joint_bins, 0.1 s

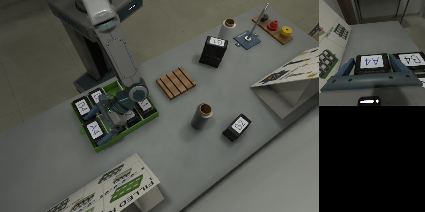R joints 34 60 11 96 91 -65 151, 474 -414 76, -26 -81 -53, -95 31 1, 104. Torso joints 563. Camera 792 -460 741, -26 37 -89, 78 62 3

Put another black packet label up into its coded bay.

128 128 128 128 128 128 128 255 128
